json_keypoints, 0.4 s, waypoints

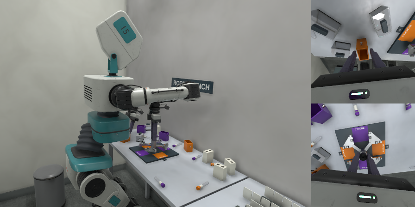R 317 -55 789, 0 0 -100, -29 -96 0, 28. L 227 196 744, -39 -13 -91, 31 -95 1, 54. Base. Camera -306 -1068 1232, 52 84 -18, 85 -52 3
{"right": {"points": [317.0, -54.9, 908.7, 323.9, -31.8, 788.7, 310.1, -77.5, 788.7]}, "left": {"points": [273.2, 211.4, 853.9, 238.2, 160.4, 744.6, 215.4, 231.0, 744.1]}, "base": [0.0, 0.0, 0.000]}

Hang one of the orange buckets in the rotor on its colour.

{"right": {"points": [317.7, -56.0, 908.7, 337.4, -48.6, 788.7, 298.2, -62.9, 788.6]}, "left": {"points": [273.3, 211.3, 853.9, 238.3, 160.3, 744.6, 215.5, 230.9, 744.1]}, "base": [-0.1, 0.0, 0.000]}
